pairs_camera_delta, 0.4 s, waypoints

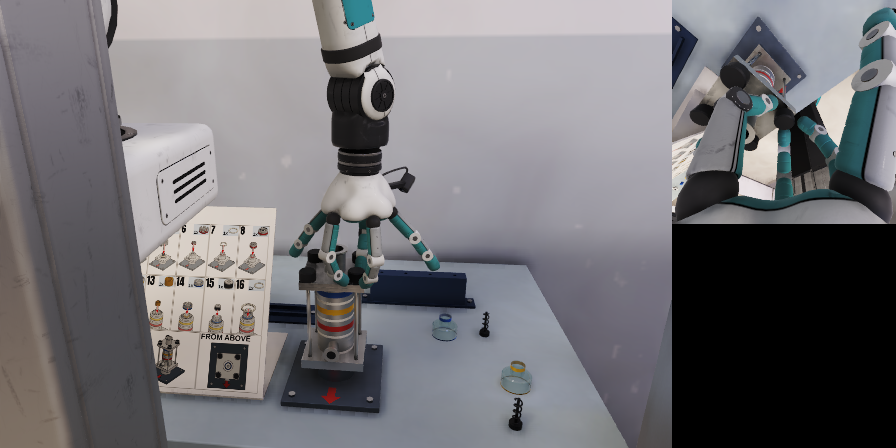R 31 69 736, -1 95 32, -24 31 -92, 36, tips 0 -25 146, 106 -34 135, 15 21 146, -15 21 146, -105 -34 136. Base. Camera 520, -1 -94 -34

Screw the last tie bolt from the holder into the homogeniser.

position x=-1 y=-37 z=-13 rotation rx=+0.8 ry=+0.2 rz=-0.5 grip=+1 thumb thumb_x=+0 thumb_y=+0 thumb_z=+0 index index_x=+6 index_y=-2 index_z=-5 middle middle_x=+0 middle_y=+0 middle_z=+0 ring ring_x=+0 ring_y=+1 ring_z=+0 little little_x=-6 little_y=-2 little_z=-5 | base forward=+0 left=+0 turn_left=+0.0
